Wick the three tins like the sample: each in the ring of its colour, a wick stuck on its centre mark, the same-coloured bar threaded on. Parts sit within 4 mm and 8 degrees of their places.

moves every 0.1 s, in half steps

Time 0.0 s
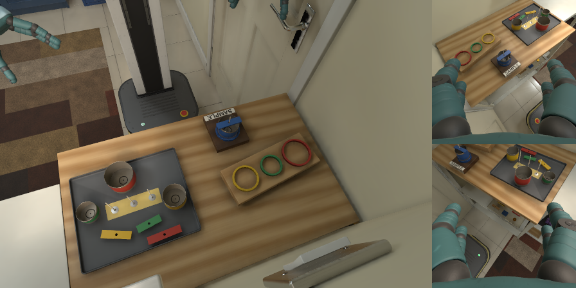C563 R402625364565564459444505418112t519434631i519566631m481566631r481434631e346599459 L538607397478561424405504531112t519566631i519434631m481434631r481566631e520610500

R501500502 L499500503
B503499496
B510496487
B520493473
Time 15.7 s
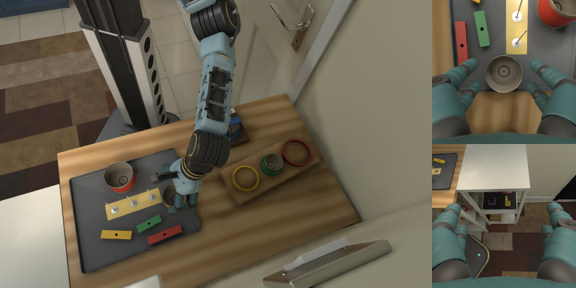C563 R321625340529564429406505465112t519434631i519566631m481566631r481434631e329599449 L487668295463592487466500594068t518542631i519458631m481458631r481542631e508603377

hold
L497514497
L497526499
L497536499
L497540499
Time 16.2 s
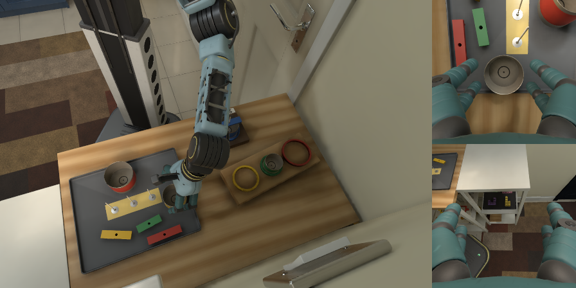C563 R321625340529564429406505465112t519434631i519566631m481566631r481434631e329599449 L487671295463592487466500594068t518542631i519458631m481458631r481542631e507604376

L497540497
L497536499
L497528499
L497520499
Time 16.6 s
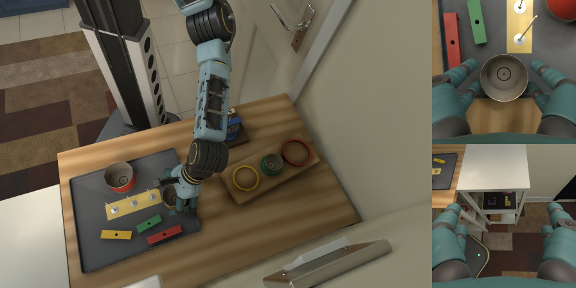C563 R321625340529564429406505465112t519434631i519566631m481566631r481434631e329599449 L487676295462592487466500594068t518542631i519458631m481458631r481542631e505605375

L497514499
hold
hold
hold
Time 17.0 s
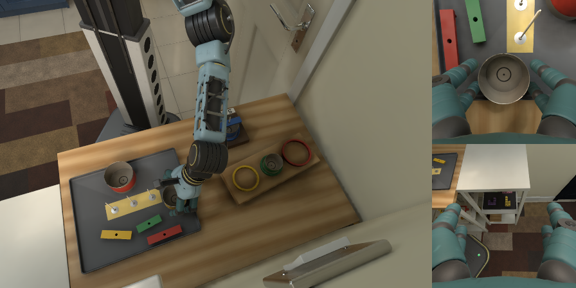C563 R321625340529564429406505465112t519434631i519566631m481566631r481434631e329599449 L487678295463592486466500594068t518542631i519458631m481458631r481542631e505605375

hold
Lt500495500i500505500m500504500r500495500
hold
Lt500495500i500505500m500504500r500495500
Lt500495500i500505500m500504500r500495500
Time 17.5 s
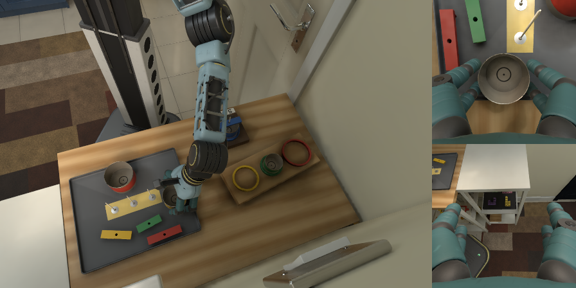C563 R321625340529564429406505465112t519434631i519566631m481566631r481434631e329599449 L487678295463592486466500594058t518537631i519463631m481461631r481538631e505605375

Lt500496500i500505500m500505500r500495500
Lt500497500m500505500
Lt500497500i500504500r500496500
Lt500494499i500509499m500508499r500491499
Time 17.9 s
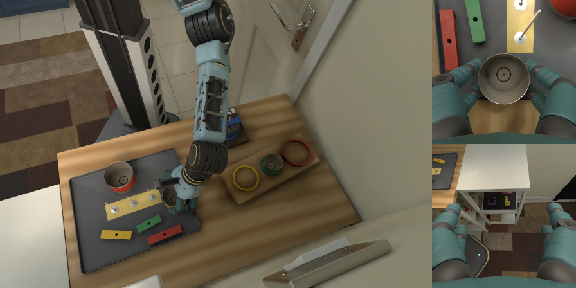C563 R321625340529564429406505465112t519434631i519566631m481566631r481434631e329599449 L487678295463592486466500594051t518533631i519466631m481465631r481534631e505605375

Lt500491499i500514498m500513498r500486498
Lt500493499i500512498m500511498r500488498
L497492499t500496500i500508499m500507499r500492499
L499474498t500498500i500505499m500504499r500495499
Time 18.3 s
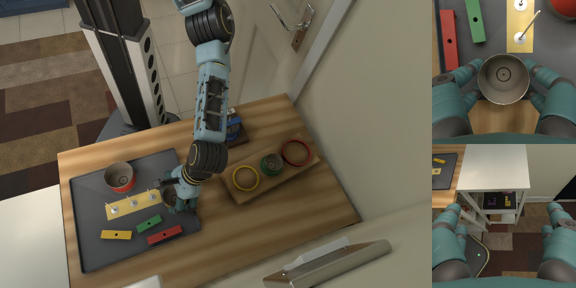C563 R321625340529564429406505465112t519434631i519566631m481566631r481434631e329599449 L487677295463592487466500594049t518532631i519467631m481466631r481533631e505605375

L512454503500492500500t500499500i500504500m500502500r500496500
L535436509500480500500t500499500i500503500m500501500r500497500
L565434519500468500500t500500499i500502500m500501500r500498500
L596440527500458500500i500502500m500501500r500499500
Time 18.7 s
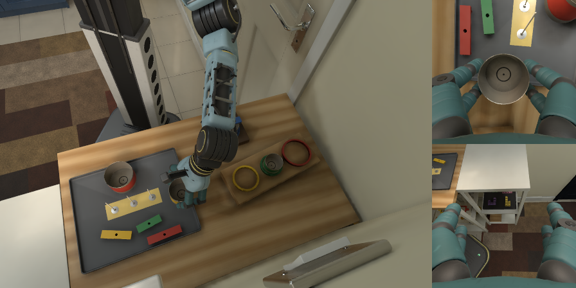C563 R321625340529564429406505465112t519434631i519566631m481566631r481434631e329599449 L494667297464592482456500590051t519533631i519466631m481465631r481534631e509603380

L617456535500454500500i500501500m500500499
L631472538502450499500t500497500i500505499m500504499r500495499
L634488539502450499500t500494500i500510498m500509499r500490498
L634500539502450499500i500512498m500510499r500488498
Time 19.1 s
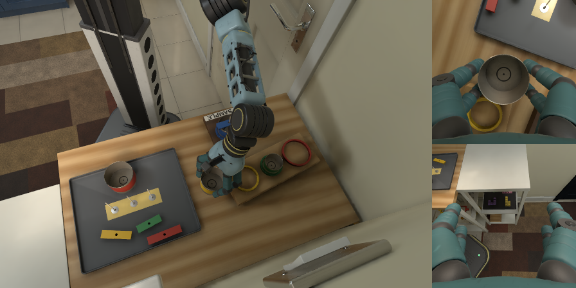C563 R321625340529564429406505465112t519434631i519566631m481566631r481434631e329599449 L515662303470592473433500575049t519532631i519467631m481466631r481533631e513600389

L626510538500452500500t500496500i500508499m500507500r500492499
L611516533500458500500t500498500i500506499m500504500r500494499
L589520528501466497500t500499500i500504500m500502500r500496500
L564524520501478497500i500502500m500501500r500497500
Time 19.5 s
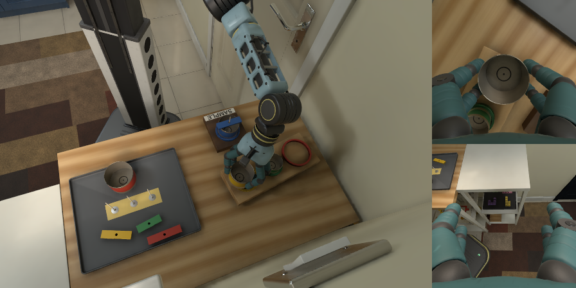C563 R321625340529564429406505465112t519434631i519566631m481566631r481434631e329599449 L533665308476592468419500558049t519532631i519467631m481466631r481534631e513598393

L538522511t500501500r500498500
L518514505500494500500i500501500m500500499r500498500
Lm500499500r500499500
Lt500498500i500504499m500503500r500496499
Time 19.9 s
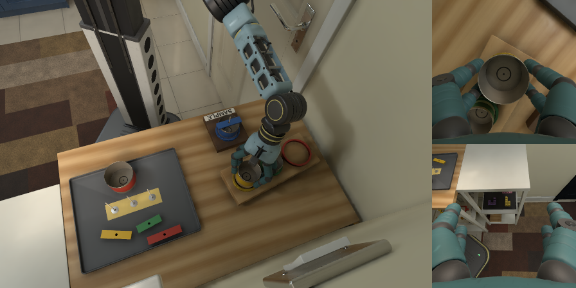C563 R321625340529564429406505465112t519434631i519566631m481566631r481434631e329599449 L536667309477591467416500555051t519533631i519466631m481465631r481534631e513598393

L497502499501500497500t500495500i500508499m500507500r500492499
Lt500495499i500509498m500508499r500491498
Lt500497499i500507499m500506499r500493499
Lt500499500i500504500m500503500r500495500
Li500503500m500501500r500497500
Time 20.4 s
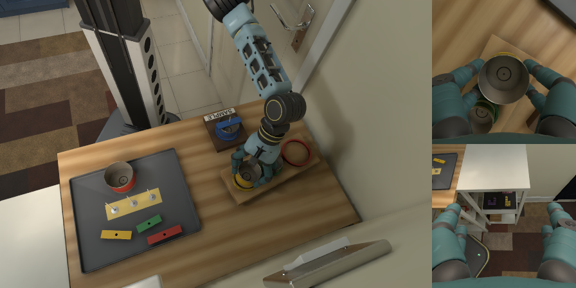C563 R321625340529564429406505465112t519434631i519566631m481566631r481434631e329599449 L537667309478592467416500555050t519532631i519467631m481466631r481534631e513598393

Lt500499500i500502500r500498500
L497500499t499500500i500501500m500500499
L497498499t500501500r500499500
Li500501500
Lt500498500i500504499m500503500r500496499
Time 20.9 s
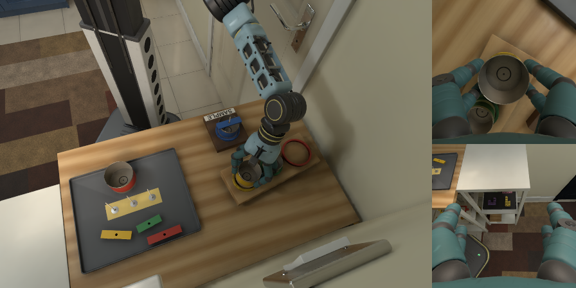C563 R321625340529564429406505465112t519434631i519566631m481566631r481434631e329599449 L537667309478592467416500555051t518533631i519466631m481465630r481534631e513598393

Lt500495500i500508499m500507500r500492499
Lt500494499i500510498m500509499r500490498
Lt500496499i500507499m500506500r500492499
L496502500t500499500i500504500m500503500r500496500
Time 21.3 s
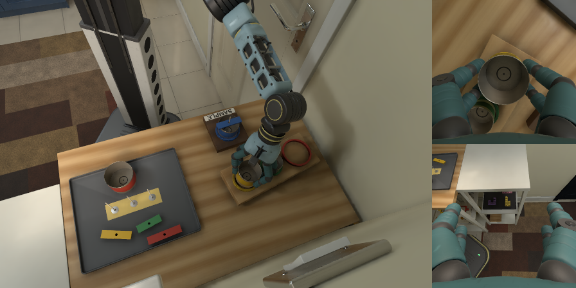C563 R321625340529564429406505465112t519434631i519566631m481566631r481434631e329599449 L537666309478592467416500555048t519532631i519467631m481466631r481533631e513598393

L495508498507500497500i500502500m500501500r500497500
L494516496515500493500t500501500i500502500m500501500r500498500
L496522495i500501500m500501500r500498500
L497524497m500499500r500499500
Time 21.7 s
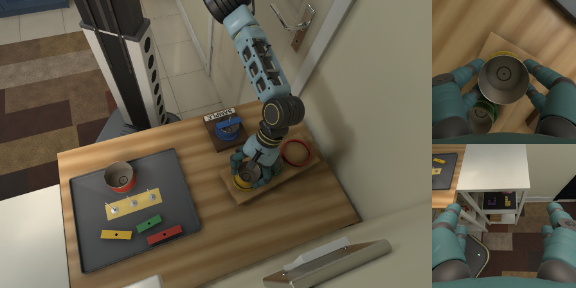C563 R321625340529564429406505465112t519434631i519566631m481566631r481434631e329599449 L536668309480594472416499555050t519533631i519467631m481466631r481534631e514598391

L497522499t500499500i500502500m500501500r500497500
L496516500t500497500i500506499m500505500r500494499
L496510500t500495500i500508499m500507500r500492499
Lt500497499i500507499m500506499
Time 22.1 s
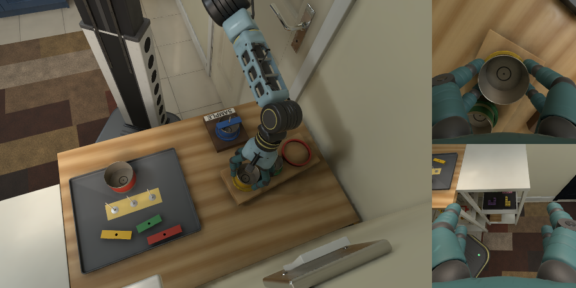C563 R321625340529564429406505465112t519434631i519566631m481566631r481434631e329599449 L536671309481594473416499555049t519532631i519467631m481466631r481534631e513599390

Lt500498499i500504499m500503499r500495499
Lt500499500i500502500m500502500r500497500
Lt500500501i500501500m500501500r500498500
Lm500501500
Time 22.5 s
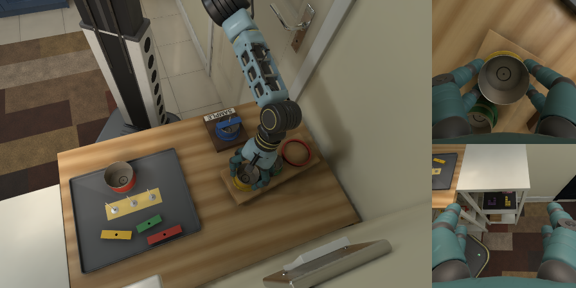C563 R321625340529564429406505465112t519434631i519566631m481566631r481434631e329599449 L536671309481594473416499555050t519533631i519466631m481466631r481534631e513599390

Lt500500499i500501500m500501500r500499500
L497500499m500501500
Lt500502500i500498500m500498500r500502500
L497498499t500504500i500496500m500496500r500504500
L497490499t500511500i500489500m500489500r500511500
L497476499t500514500i500485500m500486500r500514500
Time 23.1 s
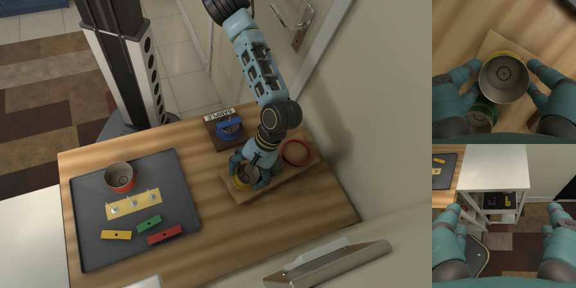C563 R321625340529564429406505465112t519434631i519566631m481566631r481434631e329599449 L536670309481594473416499555065t519541631i519460631m481459631r481541632e514599390

L490454498i500488500m500489500
L479428498500496500500t500506500
L455414498500494500500
L428412500500490500500i500499500
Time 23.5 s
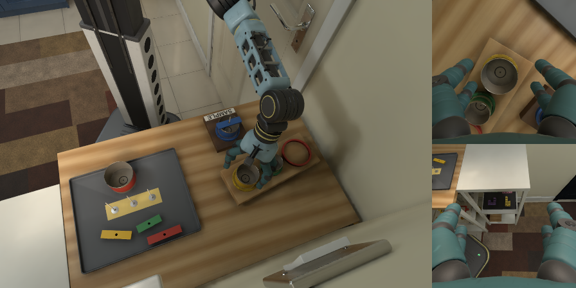C563 R321625340529564429406505465112t519434631i519566631m481566631r481434631e329599449 L533659309482594472415499553082t519549631i519451631m481451631r481549631e514597394

L399424499498490501500
L378444497498490501500
L365464497498490501500
L359482498499488503500e467516528
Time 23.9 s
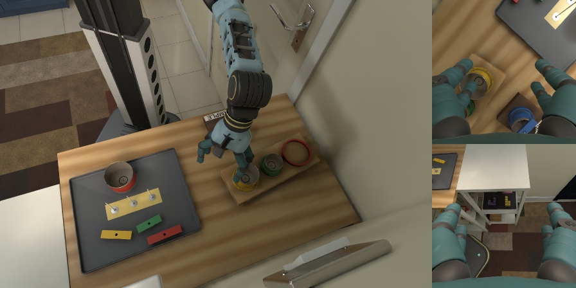C563 R321625340529564429406505465112t519434631i519566631m481566631r481434631e329599449 L514650309484594470412500548082t519549631i519451631m481451631r481549631e511598399

L356496497497488503500
L354506497497488503500
L354514497497488503500
L354518497497488503500
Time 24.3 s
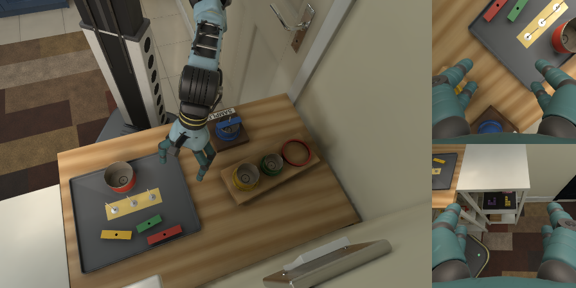C563 R321625340529565429406505465112t519434631i519566631m481566631r481434631e329599449 L491651309485593468409500541082t519549631i519451631m481451631r481549631e504603401

L357524498497490503500
L357530498497490503500
L359536499498490501500
L363538498498488501500
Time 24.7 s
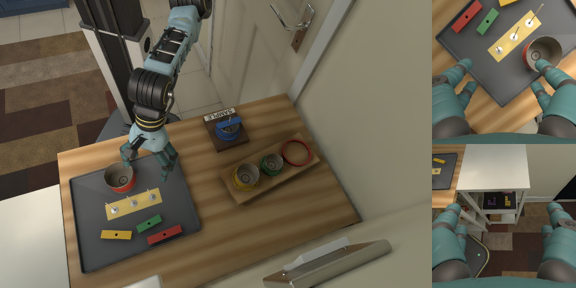C563 R321625340529565429406505465112t519434631i519566631m481566631r481434631e329599449 L469656309487593466407500536082t519549631i519451631m481451631r481549631e493608401

L374540497498490501500e440518503
L390540499499492503500e451514502
L411536498499494503500
L437532497
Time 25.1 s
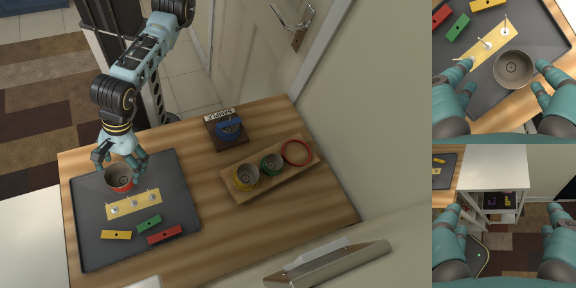C563 R321625340529564429406505465112t519434631i519566631m481566631r481434631e329599449 L452662309488593464405500531082t519549631i519451631m481451631r481550631e482612399

L460526498
L478516499
hold
hold
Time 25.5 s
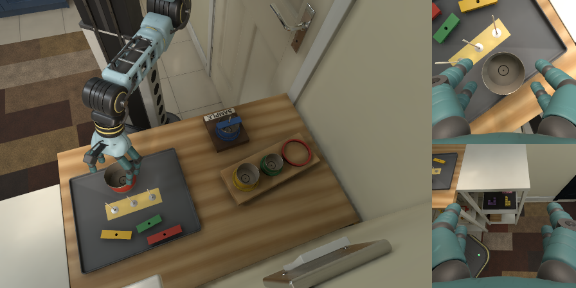C563 R321625340529564429406505465112t519434631i519566631m481566631r481434631e329599449 L449664309488593464405499531082t519549631i519451631m481451631r481550631e479612399

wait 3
L499504498
hold
hold
L497504499
hold
hold
L497514499499500498500
L497526499
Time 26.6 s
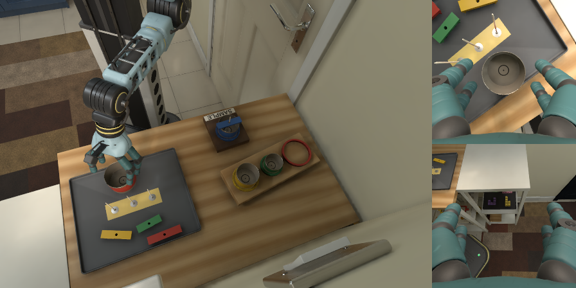C563 R321625340529564429406505465112t519434631i519566631m481566631r481434631e329599449 L449665309488593464405499531082t519549631i519451631m481451631r481550631e479612399

L497538499
L497542499
L497542499
L497536499
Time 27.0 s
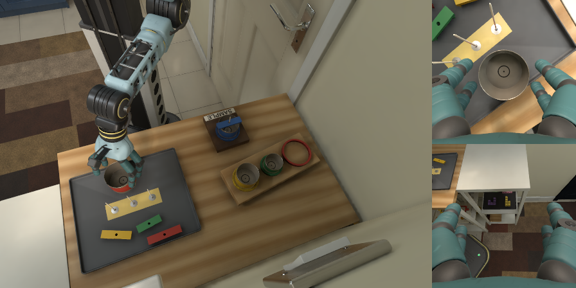C563 R321625340529564429406505465112t519434631i519566631m481566631r481434631e329599449 L449671309488592464405500531082t519549631i519451631m481451631r481550631e479613399

L497530499
L497522499
L497514499
hold
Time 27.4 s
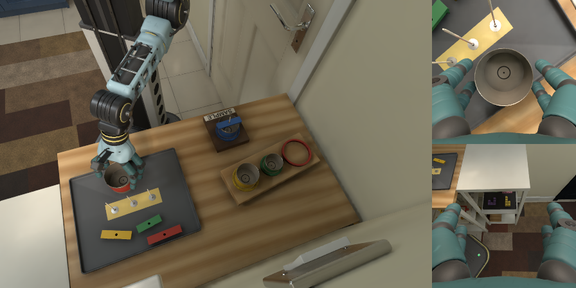C563 R321625340529564429406505465112t519434631i519566631m481566631r481434631e329599449 L449674309488592464405500531082t519549631i519451631m481451631r481550631e478613399

hold
hold
Lt500494500i500504500m500505500r500495500
Lr500491500
Lt500494500i500504500m500505500r500496500
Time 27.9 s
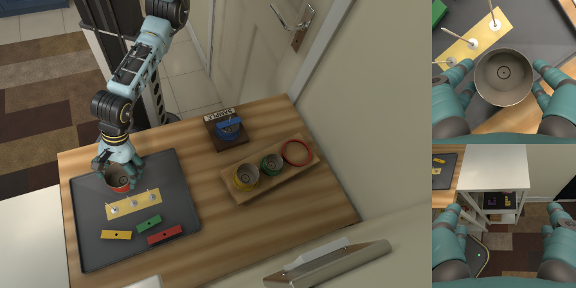C563 R321625340529564429406505465112t519434631i519566631m481566631r481434631e329599449 L449674309488592464405500531076t519545631i519453631m481454631r481546631e478613399

Lt500495500i500505500m500505500r500496500
Lm500505500r500496500
Li500505500
Lt500497500i500504500m500505500r500496500
Lt500493500i500509500m500510500r500492500
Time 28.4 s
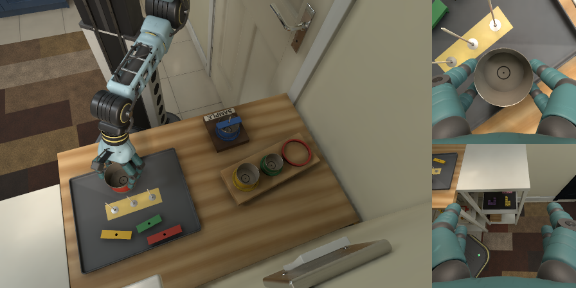C563 R321625340529564429406505465112t519434631i519566631m481566631r481434631e329599449 L449674309488592464405500531065t519540631i519459631m481459631r481541631e478613399

Lt500490499i500513499m500515499r500487499
Lt500492499i500510499m500512499r500489499
L497500497t500495500i500506500m500508500r500494500
L497486497t500497500i500504500m500506500r500496500
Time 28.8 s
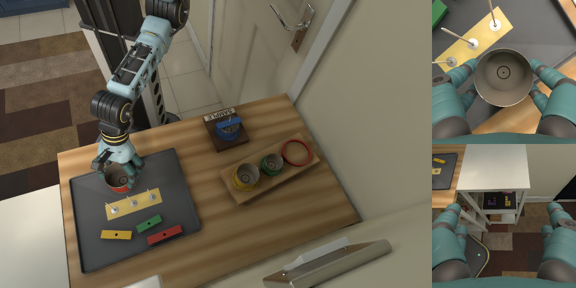C563 R321625340529564429406505465112t519434631i519566631m481566631r481434631e329599449 L449674309488592464405500531063t519539631i519460631m481460631r481540631e478613399

L499466498t500498500i500502500m500504500r500498500
L507436501500498500500t500498500i500501500m500503500r500499500
L519414503500496500500t500499500m500502500e527490521
L544402506500490500500i500501500r500500499
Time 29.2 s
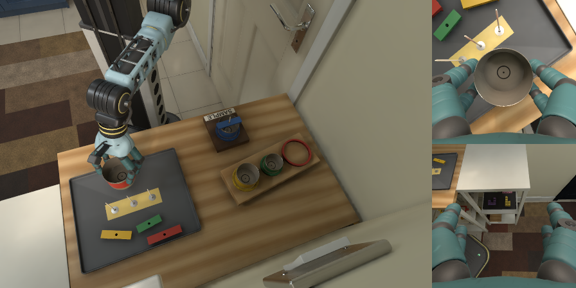C563 R321625340529564429406505465112t519434631i519566631m481566631r481434631e329599449 L451664309489592463404500529065t519540631i519459631m481459631r481540631e479612400

L571404512500484500500i501500500m500502500
L597414516502478499500t500498500i500502500m500503500r500498500
L614428519502476499500t500497500m500504500r500497500
L624442521501476497500
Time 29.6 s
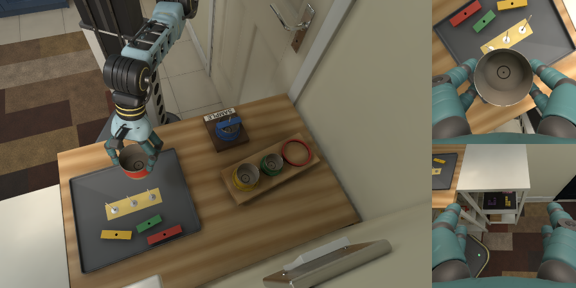C563 R321625340529564429406505465112t519434631i519566631m481566631r481434631e329599449 L467650312492592463402499519065t519540631i519459631m481459631r481540631e484610404

L630454521501476497500m500503500r500498500e543468547
L634464521499476498500t500498500i500501500r500499500e540466546
L637472522499476498500t500499500m500502500e537468543
L637480522499476498500i501500500r500500501e529470540
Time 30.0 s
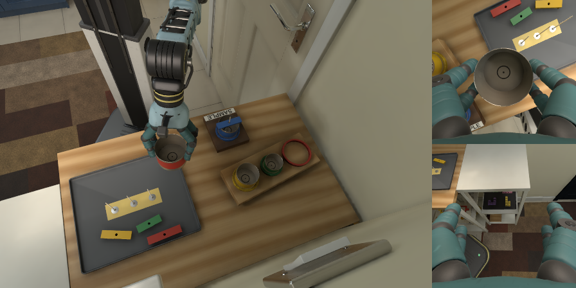C563 R321625340529564429406505465112t519434631i519566631m481566631r481434631e329599449 L489644316497592462400499506065t519540631i519459631m481459631r481540631e490606410

L638486524501474497500m500501500e525474532
L640492523501474497500t500498500i500502500m500503500r500498500e523476527
L640496523501474497500t500496500i500505500m500506500r500495500e524478520
L640500523501476497500t500494500i500508500m500509500r500493500
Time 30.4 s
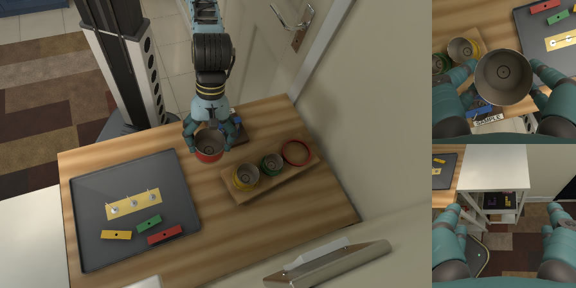C563 R321625340529564429406505465112t519434631i519566631m481566631r481434631e329599449 L512642320503592462400500492064t519539631i519459631m481459631r481540632e494602413

L640504523499476498500t500495500i500506500m500508500r500494500
L640508523499476498500t499497500i500504500m500505500r500497500
L638512524499474498500t499498500i500502500m500504500r500499500
L638518524501474497500i500501500m500503500
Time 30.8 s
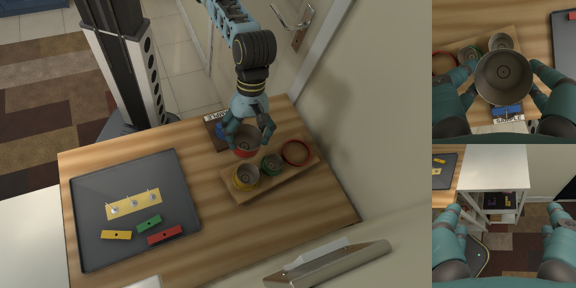C563 R321625340529564429406505465112t519434631i519566631m481566631r481434631e329599449 L535643323508592462402499479064t518539631i519459631m481459631r481540632e498601413

L638524524501474497500t500499500i501500500m500502500r500500499
L635530523501476497500t500498500
L632538522501476497500t500497500i500503500m500504500r500498500
L628548522501476497500t500496500i500504500m500506500r500496500e541490464
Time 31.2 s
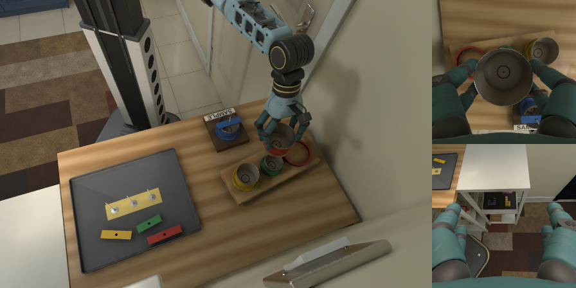C563 R321625340529564429406505465112t519434631i519566631m481566631r481434631e329599449 L557648327513592464406500466064t518539631i519459631m481459631r481540631e503600409

L618556519499476498500
L600564517499480498500t500497500i500503500m500505500r500497500
L578566513501484497500t500498500i500502500m500503500r500499500
L550562508501490497500i500501500
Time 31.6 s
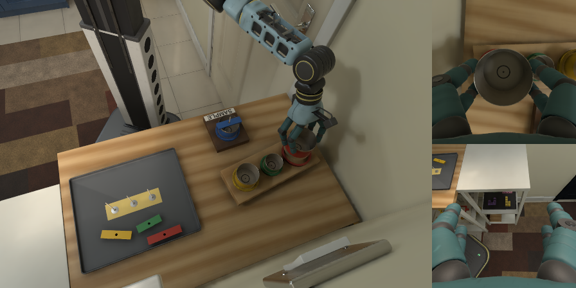C563 R321625340529564429406505465112t519434631i519566631m481566631r481434631e329599449 L574658330516592465410499456064t519539631i519459631m481459631r481540631e508599403

L527554506t500499500m500502500r500501500
L510536502r500500501
Lt500498500i500502500m500504500r500498500
Lt500495500i500505500m500507500r500494500
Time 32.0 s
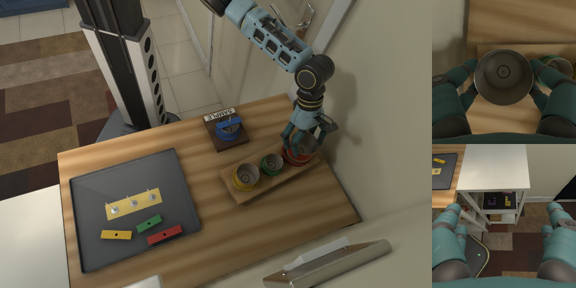C563 R321625340529564429406505465112t519434631i519566631m481566631r481434631e329599449 L577663331517592466411500455065t519540631i519459631m481459631r481540631e509600400

Lt500493499i500508499m500510499r500492499
Lt500494499m500509499
Lt500496500i500505500m500506500r500496500
Lt500497500i500503500m500504500r500498500
Lt500498500i500501500m500503500r500499500
L495498498t500499500i500501500m500502500r500500499
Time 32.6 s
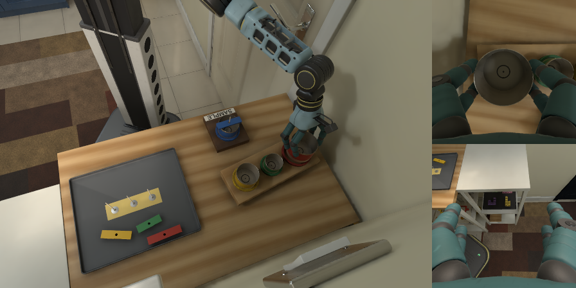C563 R321625340529564429406505465112t519434631i519566631m481566631r481434631e329599449 L576663331518592466411500455064t519539631i519459631m481459631r481540631e509600400

Li501500500r500501500
Lm500502500
L496500500t500499500m500501500
Lm500502500r500499500
Lt500497500i500503500m500504500r500497500
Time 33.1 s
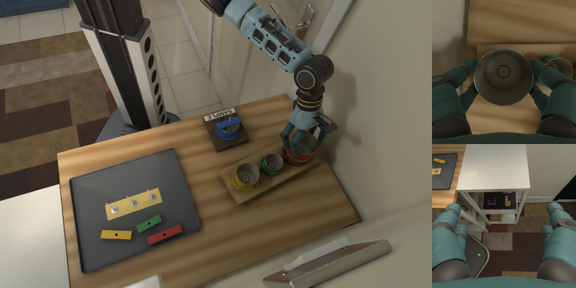C563 R321625340529564429406505465112t519434631i519566631m481566631r481434631e329599449 L576663331518592466411500455064t519540631i519459631m481459631r481540631e509600400

Lt500496500i500504500m500506500r500495500
L495504498503500503500
L494510496510500507500t500497500i500503500m500504500r500498500
L496516495512500508500t500498500i500501500m500503500r500499500
L497518497t500499500m500502500r500501500
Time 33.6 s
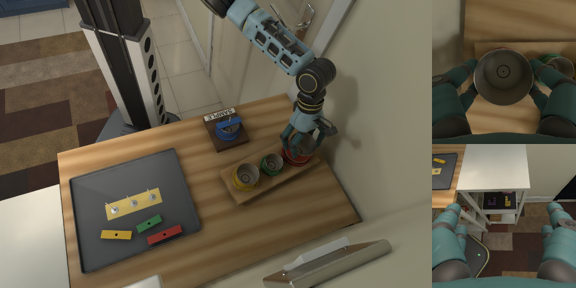C563 R321625340529564429406505465112t519434631i519566631m481566631r481434631e329599449 L576665330515594470411499455064t519539631i519459631m481459631r481540631e510599398

L497518499i501500500
L496516500m500501500
L496512500i500501500m500503500r500498500
Lt500497500i500503500m500505500r500497500
